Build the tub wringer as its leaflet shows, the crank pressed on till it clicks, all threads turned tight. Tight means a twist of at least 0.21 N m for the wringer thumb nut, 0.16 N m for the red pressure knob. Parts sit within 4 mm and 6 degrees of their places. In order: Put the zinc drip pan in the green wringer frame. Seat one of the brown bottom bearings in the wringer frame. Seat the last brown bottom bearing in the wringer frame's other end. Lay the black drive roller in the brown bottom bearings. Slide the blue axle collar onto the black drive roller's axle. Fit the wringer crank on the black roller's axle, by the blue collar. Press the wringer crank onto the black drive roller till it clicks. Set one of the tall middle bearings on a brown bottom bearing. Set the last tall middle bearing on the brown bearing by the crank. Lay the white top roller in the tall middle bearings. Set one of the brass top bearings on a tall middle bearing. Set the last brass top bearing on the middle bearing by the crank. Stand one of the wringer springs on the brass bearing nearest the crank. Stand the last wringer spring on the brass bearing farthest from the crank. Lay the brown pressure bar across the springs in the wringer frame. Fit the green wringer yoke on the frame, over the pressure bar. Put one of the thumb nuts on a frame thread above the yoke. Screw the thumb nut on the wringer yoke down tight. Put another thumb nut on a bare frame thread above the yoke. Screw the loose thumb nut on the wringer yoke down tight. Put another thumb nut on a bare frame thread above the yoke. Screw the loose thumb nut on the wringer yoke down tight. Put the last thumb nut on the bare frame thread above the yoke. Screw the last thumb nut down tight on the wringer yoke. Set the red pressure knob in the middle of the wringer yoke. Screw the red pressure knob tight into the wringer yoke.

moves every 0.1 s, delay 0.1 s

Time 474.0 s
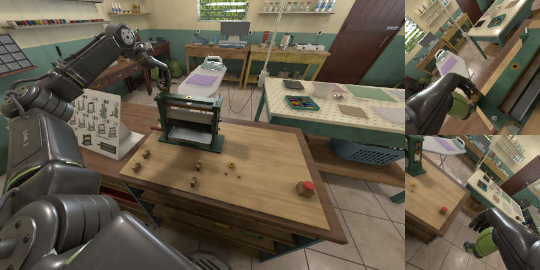C543 R608545255500600499527501596034t515522625i521572625m504571625r488572621l473574609e618540172 L451562396500600499437499422013t511463622i526431626m506440624r490457556l478458551e400540317 E530542

Lt502487495i498520494
Lt500485495i498523493m501503499
L501498493499502500500
Lt500486495i497520494m501502499
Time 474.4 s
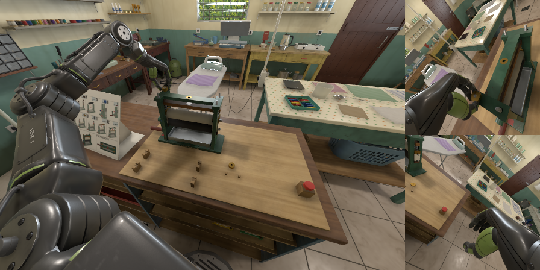C543 R608545255500600499527501596034t515522625i521572625m504571625r488572621l473574609e618540172 L451562396500600500422500438013t515465623i525430627m505442624r490457556l478458551e403540319 E530542

Lt499488496i497518495
L504498495t500495498i499508498m500501499
L507499497t500501500i501500500m500499500
L507499497t500503500i501498500m500497500
